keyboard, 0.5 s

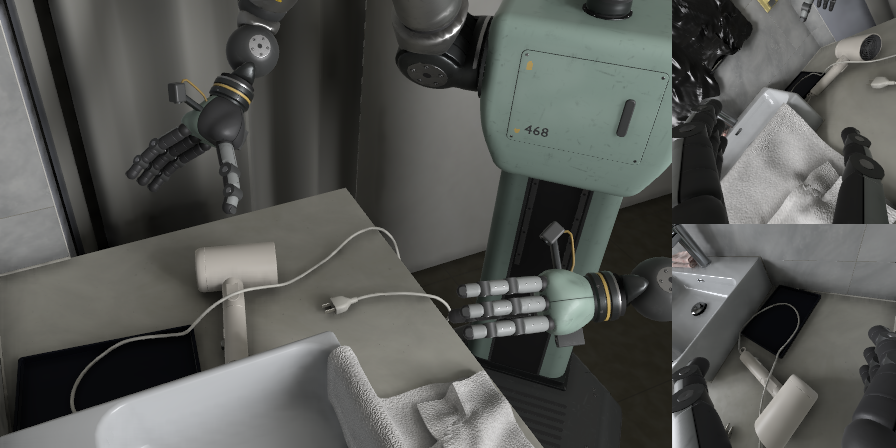R -206 608 802, -39 59 -71, -78 19 59, 126, tips 0 -90 135, 23 91 136, 0 91 136, -23 91 136. L 167 634 606, -99 14 -5, 8 75 66, 126, tips 0 76 145, 23 -74 147, 0 -74 147, -23 -74 147. Camera 798, 1 63 77, 100 -1 0

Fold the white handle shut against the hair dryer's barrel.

R> d17 f20 w13 i7 q14 j2 thumb 0 -7 -4 index 0 3 -2 middle 0 3 -2 ring 0 3 -2 L> a106 r9 w40 k17 e3 l4
